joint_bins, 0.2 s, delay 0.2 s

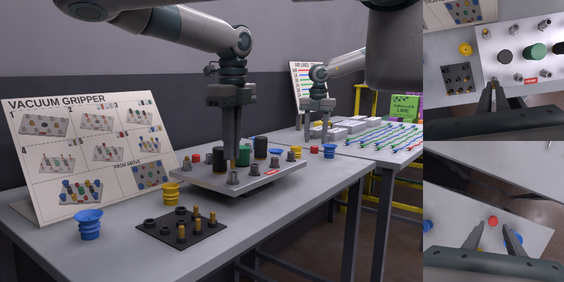R joints 68 72 -93 107 -104 70 -65, 490 -472 54, 0 0 -100, -98 -21 0, 52. L joints 87 41 -108 138 73 -79 99, 394 168 134, 0 0 -100, 0 -100 0, 10. Torso joints 822. Base. Camera -118 797 340, 66 -72 -21, -74 -68 0

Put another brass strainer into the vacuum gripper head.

128 128 128 128 128 128 128 104 127 128 128 129 127 128 129 0 128 128 128 128
